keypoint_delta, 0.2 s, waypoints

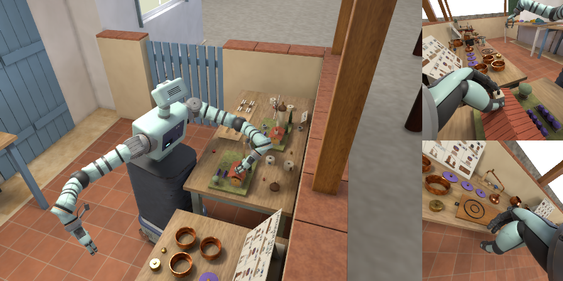R -536 1065 699, 6 100 3, 64 -1 -77, 27, tips 13 19 104, 20 59 105, 5 59 105. L 94 1097 1176, -59 77 22, 34 -1 94, 13, tips 13 -22 105, 20 -48 106, 6 -47 105. Base. Camera 1231, -3 60 80, 100 4 0

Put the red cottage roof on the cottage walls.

R500500500497500503503500497t500500500i500500500m500500500 L500502500497502488505501512t501485496i499505498m499509496 B500500500
